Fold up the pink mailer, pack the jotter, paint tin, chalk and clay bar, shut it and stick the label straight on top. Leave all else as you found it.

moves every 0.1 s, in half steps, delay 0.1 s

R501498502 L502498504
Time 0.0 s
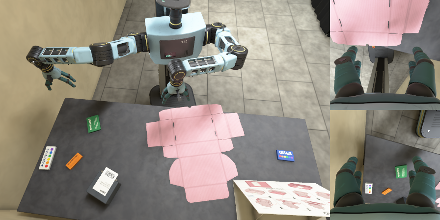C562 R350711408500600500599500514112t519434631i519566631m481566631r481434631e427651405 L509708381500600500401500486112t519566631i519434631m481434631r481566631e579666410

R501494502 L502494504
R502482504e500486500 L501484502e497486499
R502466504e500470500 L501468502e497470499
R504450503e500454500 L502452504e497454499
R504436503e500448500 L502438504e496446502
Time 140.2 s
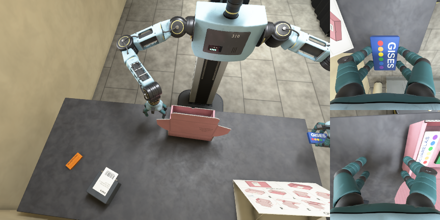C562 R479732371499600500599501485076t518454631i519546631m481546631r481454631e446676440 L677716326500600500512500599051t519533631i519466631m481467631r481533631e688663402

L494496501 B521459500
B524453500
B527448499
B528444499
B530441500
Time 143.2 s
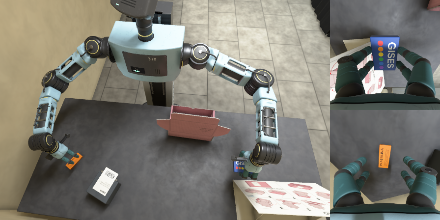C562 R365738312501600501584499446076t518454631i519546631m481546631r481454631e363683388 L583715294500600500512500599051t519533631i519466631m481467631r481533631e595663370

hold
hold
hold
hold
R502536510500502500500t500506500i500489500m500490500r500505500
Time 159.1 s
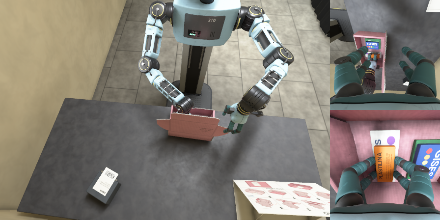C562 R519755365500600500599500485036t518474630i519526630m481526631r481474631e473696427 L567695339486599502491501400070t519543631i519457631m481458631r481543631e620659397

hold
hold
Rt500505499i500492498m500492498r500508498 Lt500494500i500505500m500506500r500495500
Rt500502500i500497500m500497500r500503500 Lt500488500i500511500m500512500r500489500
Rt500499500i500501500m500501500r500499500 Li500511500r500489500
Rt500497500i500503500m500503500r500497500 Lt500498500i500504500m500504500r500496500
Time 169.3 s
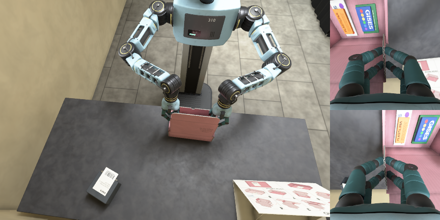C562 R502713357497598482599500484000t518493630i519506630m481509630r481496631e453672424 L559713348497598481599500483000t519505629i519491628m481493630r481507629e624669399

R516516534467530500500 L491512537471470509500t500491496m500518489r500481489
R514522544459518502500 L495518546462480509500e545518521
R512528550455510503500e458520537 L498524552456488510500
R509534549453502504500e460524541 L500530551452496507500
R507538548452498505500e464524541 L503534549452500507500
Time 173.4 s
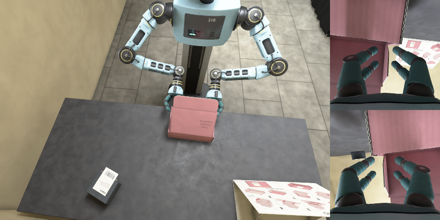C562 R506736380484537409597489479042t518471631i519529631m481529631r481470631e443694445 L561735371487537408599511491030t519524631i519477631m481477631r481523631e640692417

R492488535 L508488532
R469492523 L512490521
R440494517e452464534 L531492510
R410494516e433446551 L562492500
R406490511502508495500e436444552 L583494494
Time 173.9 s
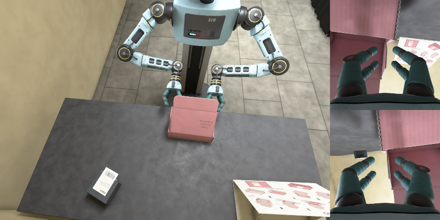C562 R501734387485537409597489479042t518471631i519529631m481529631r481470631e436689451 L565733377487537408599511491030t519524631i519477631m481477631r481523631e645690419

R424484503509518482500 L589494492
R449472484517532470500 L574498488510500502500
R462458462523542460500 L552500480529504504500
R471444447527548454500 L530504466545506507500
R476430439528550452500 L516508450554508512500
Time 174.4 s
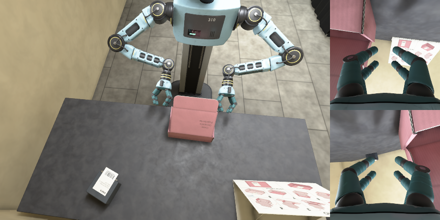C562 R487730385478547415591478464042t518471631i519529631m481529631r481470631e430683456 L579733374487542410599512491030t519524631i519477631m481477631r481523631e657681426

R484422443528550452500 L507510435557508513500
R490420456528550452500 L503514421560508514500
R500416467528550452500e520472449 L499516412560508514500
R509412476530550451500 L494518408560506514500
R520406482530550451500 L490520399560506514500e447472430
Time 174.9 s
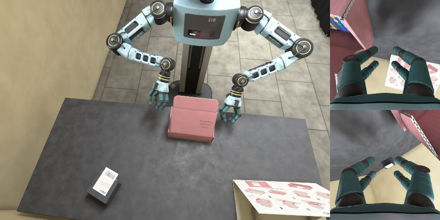C562 R483713374471574439555460427042t518471631i519529631m481529631r481470631e433676445 L581738358477576439597523493030t519523631i519477631m481477631r481523631e658670421

R529404486530550451500 L485526388558506515500e423482417
R537408489528548452500e545470437 L481528383555506514500
R540420490525544455500e538456445 L477530385551506514500
R540430492522540461500e530446455 L474530393546506514500
R554436497517532470500e534436455 L472530421542504514500
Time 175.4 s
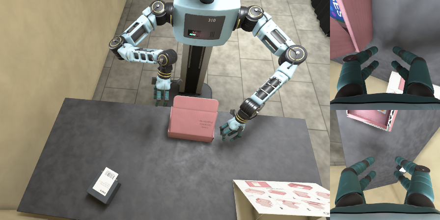C562 R490695371484592464511465407042t518471631i519529631m481529631r481470631e441669432 L577744334469591475595533500030t519523631i519477631m481477631r481523631e636670404

R572440499512522479500e542428454 L470526446537502513500
R598444501509516482500e554420450 L461524478528498518500
R625446503508516485500e575412447 L445520506516492524500
R642458506502512481500e577432453 L442516523507488523500
R651474511490502474500e567464464 L451508527500490520500
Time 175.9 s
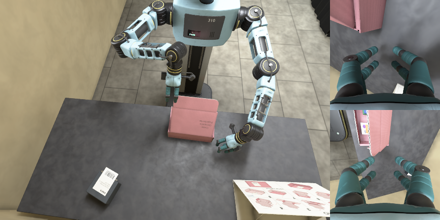C562 R506684370493596473492473404042t518471631i519529631m481529631r481470631e449656424 L569749325458591494590542508030t519523631i519477631m481477631r481523631e614676399

R647494517478492466500 L466502527499492512500
R642508520465484459500 L477500526
R640522525458480453500e517558490 L485500525e514504502
R640534530455478451500 Le506500504
R617534529463480458500
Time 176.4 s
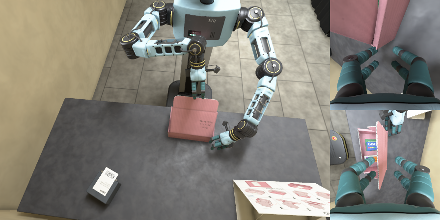C562 R537683371515590459488460409042t518471631i519529631m481529631r481471631e459654418 L562750330451587492586550513030t519523631i519477631m481477631r481523631e620678401

R574524521477486473500
hold
hold
R500500504
hold
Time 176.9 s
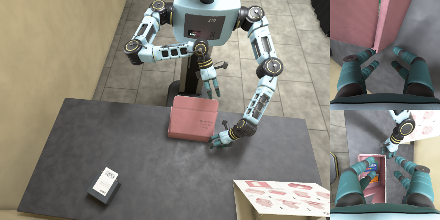C562 R553687374534577447487447416042t518471631i519529631m481529631r481471631e461662418 L561750331451587492586550513030t519523631i519477631m481477631r481523631e621678401

hold
hold
R498526490497498499500t500505500i500495500m500496500r500504500 L503500505499504512500
R496550478497496499500 L504502509497508521500
R495564469t500505500i500495500m500496500r500504500 L504504509497508521500
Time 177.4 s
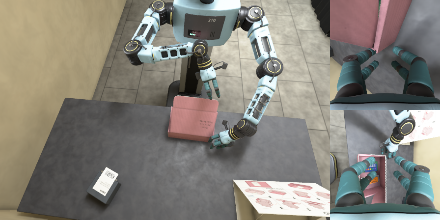C562 R553690373535577446488447416035t518474631i519526631m481526631r481473631e461665418 L562750331446584493583554511030t519523631i519477631m481477631r481523631e622680402

R495558469t500505500i500495500m500496500r500504500 L503502505497504512500
R496538478t500505500i500495500m500496500r500504500
Rt500505500i500495500m500496500r500504500
Rt500505500i500495500m500496500r500504500
Rt500505500i500495500m500496500r500504500
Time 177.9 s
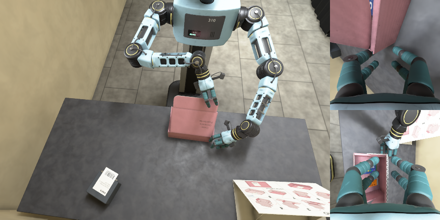C562 R552698368536576446489446416021t518482631i519519631m481521631r481478631e460669419 L562751332442581493580559509030t519523631i519477631m481477631r481523631e623681403

Rt500505500i500495500m500496500r500504500
Rt500505500i500495500m500496500r500504500
Rt500505500i500495500m500496500r500504500
Rt500505500i500495500m500496500r500504500
Rt500505500i500495500m500501500r500504500
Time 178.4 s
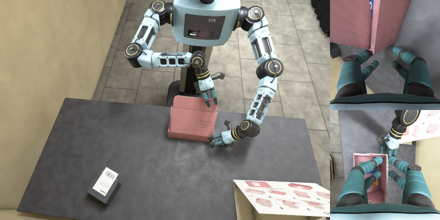C562 R552698368536576446489446416008t518489631i519513631m481516631r481483631e460669419 L562751332442581493580559509030t519523631i519477631m481477631r481523631e623681403

Rt500505500i500499500r500504501
Rt500505500i500501500r500504501
Rr500504500
Rt500500499r500506500
Rr500506500
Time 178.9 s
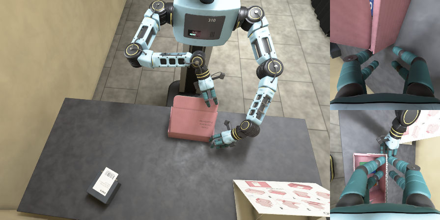C562 R552698368536576446489446416002t518495631i519513632m481517631r481490631e460669419 L562751332442581493580559509030t519523631i519477631m481477631r481523631e623681403

Rt500499500r500505500
Rt500504499i500493498m500495499r500504498
Rt500510496i500484493m500486495r500512493
Rt500515492i500477488m500479490r500519488
Rt500514492i500476487m500481491r500520488 L498498505
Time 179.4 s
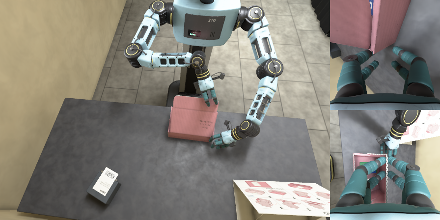C562 R552698368536576446489446416000t518496630i519511631m481511629r481495630e460669419 L562751332442581493580559509030t519523631i519477631m481477631r481523631e623681403

Ri500476487m500485493r500518489
R497498504
hold
hold
R498500505485504501500
R499502507471506500500
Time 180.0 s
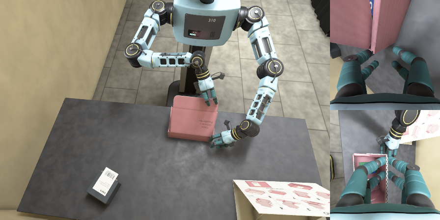C562 R552698368536576446489446416000t518497630i519510631m481510629r481496629e460669419 L562751332442581493580559509030t519523631i519477631m481477631r481523631e623681403

R499506512460508499500
R500508513457510498500
R501510515454510497500
R501510517454510497500e505530506
R501512517454510497500e505530506
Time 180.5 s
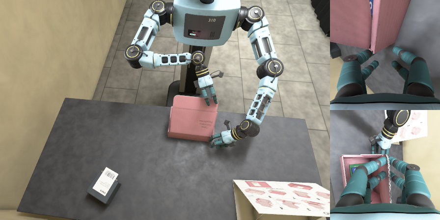C562 R552700369532557424483425436000t518498629i519511631m481510629r481496629e459674421 L562751332442581493580559509030t519523631i519477631m481477631r481523631e623681403

R502514519454508497500t500512494m500484492r500517491e510532507
R503518521454504502500
R501522522455498508500
R502528523457496511500t500511494i500475486m500483491r500516491
R502534523456494514500
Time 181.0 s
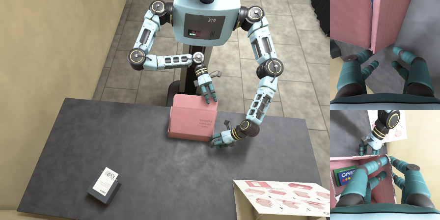C562 R553702372528533410482410461000t518498629i519512632m481511629r481497629e461680422 L562751332442581493580559509030t519523631i519477631m481477631r481523631e623681403

R501538522457494516500e511524506
R502540519458494520500e514520502
R501544515460496523500t500509495i500473484m500482490e520518500 Li500499500
R500550509462498527500
R501554502463500530500t500507497
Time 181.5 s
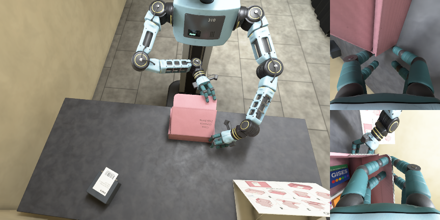C562 R553710377530506405495400492000t518501628i519514632m481511629r481496629e465686423 L562751332442581493580559509030t519523631i519478631m481477631r481523631e623681403

R500558496465504534500
R500558491467508533500
R499554487467512533500
R498550486465516530500t500510495i500474486m500484492e553528504
R499544483467516524500
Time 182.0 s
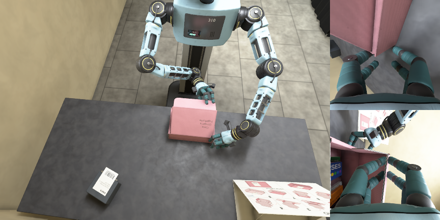C562 R554719377528490404516402515000t519498630i519511630m481509628r481496630e471691424 L562751332442581493580559510031t519523631i519477631m481477631r481523631e623681402

R498530486477512517500
R498516490t500512493m500486493
hold
hold
R496502497501504502500
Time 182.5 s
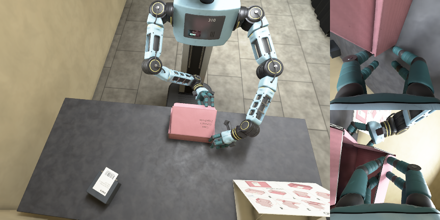C562 R554725376524478405528408529000t519496630i519511630m481509628r481495630e477695424 L562751332442581493580559509031t519523631i519476631m481477631r481523631e623681403

Li500501500
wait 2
R498484496525502497500t500507497i500487495m500493497r500510495
R499466498547500491500t500501500i500501500m500501500r500501500
R500452500563500488500t500498500i500502500m500502500r500498500e449456484
R499448503567498486500t500496499i500504500m500504500r500496499e449452486
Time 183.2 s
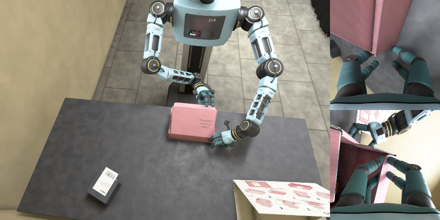C562 R554723376523487404526405519000t519495631i519512630m481510628r481494631e475693424 L562751332442581493580559509031t519523631i519476631m481477631r481523631e623681403

R501448506567496486500t500486499i500510500m500511501r500487499e453452489 Li500501500
R502448510566498485500t500474500i500526500m500528502r500476500e459458493
R503448516563504479500t500477501i500530500m500530502r500478501e475470494
R505450520560512476500i500519500m500516502e493482494
R505454524558520473500i500502500m500502501r500493500e508494494
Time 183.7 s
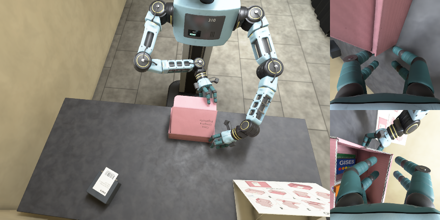C562 R554713377525534409512406468052t519470631i519538631m481537631r481472631e465684422 L562751332442581493580559509031t519523631i519477631m481477631r481523631e623681403

R506456522556526474500i500493501m500494501
R502452510557526484500m500495500
R503448496560522496500r500499500
R500448482562518506500i500498500
R499454474564516510500
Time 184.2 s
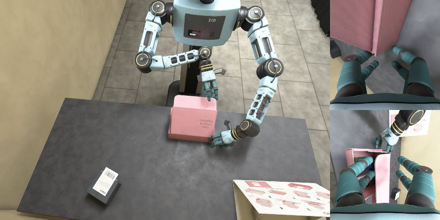C562 R555705379517563424492424436051t519467631i519534631m481533631r481467631e470683420 L562751332442581493580559509031t519523631i519477631m481477631r481523631e623681403

R498466463567514511500
R498478453567512511500e561458478
R495490443567508511500
R495498438565506512500
R497518446561506511500
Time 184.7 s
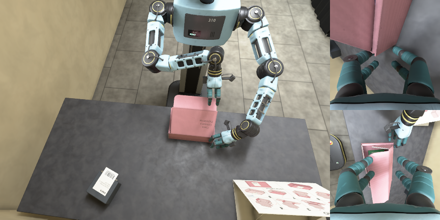C562 R554699371506592462488462408050t519467631i519533631m481533631r481467631e483675414 L562751332442581493580559509031t519523631i519477631m481477631r481523631e623681403

R497538461553504510500e573458495
R498550490538502506500e542480500
R497552512e512502501 Li500500499
R498552528499502503500e483528506
R498556534481502502500e465538505
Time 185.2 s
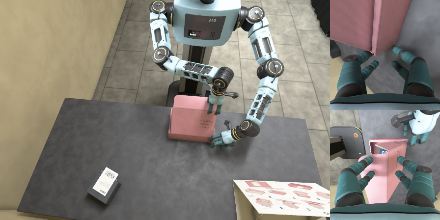C562 R554706365500600497488497401050t519467631i519533631m481533631r481467631e495669413 L562751332442581493580559509031t519523631i519477631m481477631r481523631e623681403

R498560529464500504500e457544507
R499562522452500505500
R499562516452500505500
R499560507458500504500 Li500500501
R499558498469498504500
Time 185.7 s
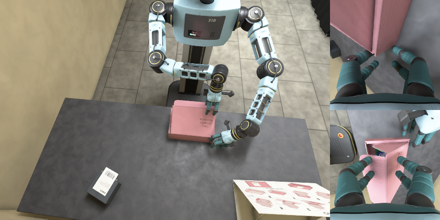C562 R554718370496596473487473405052t519466631i519533631m481533631r481466631e487677415 L562751332442581493580559509030t519523631i519477630m481477631r481523631e623681403

R498556490478498501500t500502499 Li500500501
R497554488485500501500i500498500m500498500r500502500
R496550491487500500500t500505499i500493499m500493499r500508499
R496546502481500502500t500506500i500491499m500491499r500510499
R498540510475500503500t500506500i500492499m500492499r500511499
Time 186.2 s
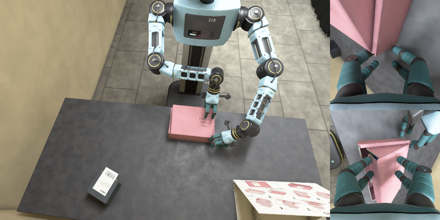C562 R554731369495590457488457411047t519467630i519530631m481530631r481467631e484683417 L562751332442581493580559509031t519523631i519477632m481477631r481523631e623681403

R499528512t500505500i500494499m500494499
R499514507489500501500t500503500i500495499m500495499r500506499
R497506504t500501500i500497500m500497500r500504500
Ri500498500m500499500r500502500 Li500500499
Rt500499500i500499500
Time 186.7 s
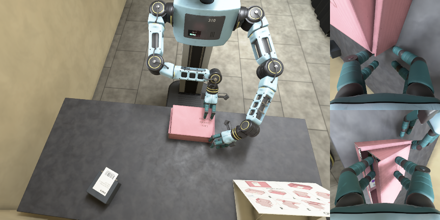C562 R554735370494585448489447416043t519469631i519529631m481528631r481469631e484685418 L562751332442581493580559509031t519523631i519477631m481477631r481523631e623681403

Ri500499500m500499500r500501500
Ri500499500m500499500 Li500501500
R498500501506500499500i500499500
R499502507523500498500m500499500r500502500
R500504513539500497500i500499500m500499500
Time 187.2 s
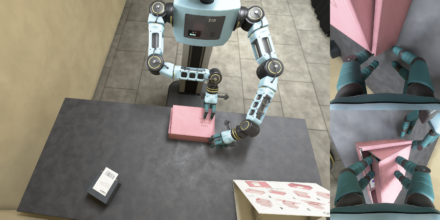C562 R554735370494585448489448415046t519467631i519530631m481530631r481468631e484685418 L562751332442581493580559509031t519523631i519477631m481477631r481523631e623681403

R500506513548500495500t500501500i500499500m500499500r500502500
R499508512555500494500 L505490496500498496500
R500510509555500494500 L521470475502492486500
R499512507555500494500 L535444457503490479500
R500512504552500493500i500498500m500499500r500501500 L540414457
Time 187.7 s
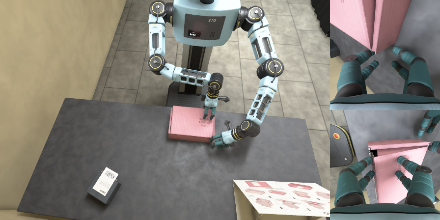C562 R554737373497598482488482402049t519468631i519533631m481533631r481468631e488685418 L564748329445583492583555512030t519524631i519477631m481477631r481523631e621678401

R499514503548500493500t500499500i500500499m500501500r500499500 L534408469
R498516501540500495500 L521432484500498496500
R499518503530500497500
hold
hold
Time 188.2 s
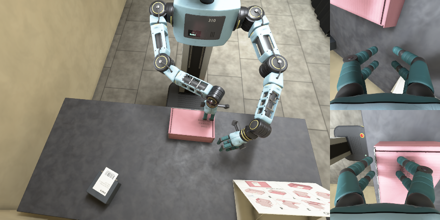C562 R555740374501599511488511401050t519467631i519533631m481534631r481468631e495684418 L569735324451587492585550514030t519523631i519477631m481477631r481523631e622672399

Ri500500501
hold
Rm500498501
R497506504t500503500i500497501m500496501r500504500 L500498504t500497500i500503500m500503500r500497500
R497484504t500505500i500495500m500495500 L504498538t500495500i500505500m500505500r500495500e549492515
R497456504i500495500m500495500 L510498582t500495500e598488534
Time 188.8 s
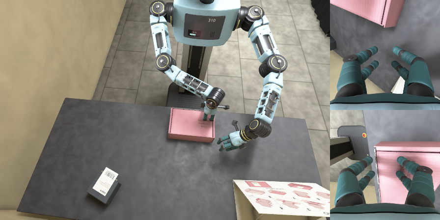C562 R555740374501599512488513402049t519468631i519533631m481534631r481468631e496684418 L569735324451587492586550514029t519523631i519478631m481478631r481523631e622672399

R496438502494502501500t500501500i500499500m500499500 L509498591t500495500i500505500m500504500r500495500e601486541
R493442503481506507500t500506499i500491499m500491499r500510498 L505498568t500495500i500504500m500504500r500495500
R476460500466510512500t500501500i500498500m500498500r500503499 Lt500498499i500504499m500504499r500496499
R455474493450512517500i500500501r500499500 Lt500499500i500501500m500501500r500499500
R429482485442514518500i500503501 Lt500496499i500505498m500505498r500495498
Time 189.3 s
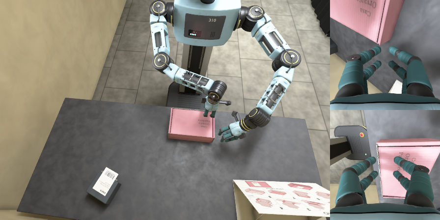C562 R553731373498600504485504401035t519474631i519525631m481526631r481476630e492681416 L571735336451587491586550514015t519515631i519484631m481484631r481516631e637670405

R409486481436516519500i500502500 Lt500491497i500513495m500513495r500487495
R387488476436516519500t500499500 Lt500500501i500500501m500499501r500500501
R371492470436516519500e392494520 Lm500496502
R358494465437516521500e391492527 Lm500494503
R350496462435516522500e394490534
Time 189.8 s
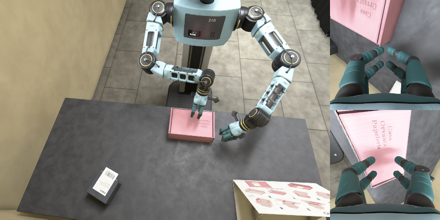C562 R530727367481588457476453415040t519472631i519528631m481528631r481472631e468682420 L571735336451587492586550514010t519513631i519488631m481487630r481513631e637670405

R348498463435516522500e400494540
R349498465435516522500e410496544 Li500499500
R356500466442514518500e420496546
R363502467452512516500e429494547
R368504467464508512500e436492548
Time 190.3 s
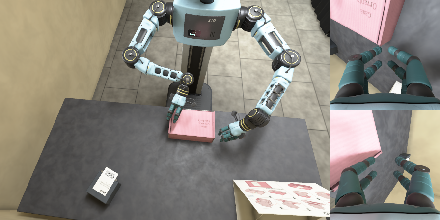C562 R499726359463557427478418447040t519472631i519528631m481528631r481472631e449680430 L571735336451587492586550514013t519514632i519486631m481485631r481514631e637670405

R368508469474506510500e439488549
R367512470481506507500e443486549
R365518471485504505500e450488548
R362522470485504505500e456490547 L501498502
R362526470485504505500e463494544
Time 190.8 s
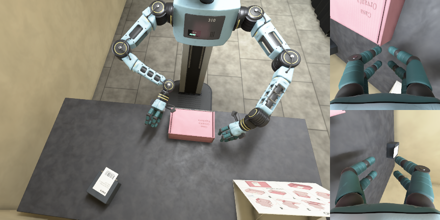C562 R470729352456541420482409463040t519472631i519528631m481528631r481472631e437678441 L571735336451587492586550514013t519514632i519485631m481485631r481514631e637670405

R360528470485504505500e471496538
R360528470485504505500e479500530
R391522478
R438514489
R477504498498500501500
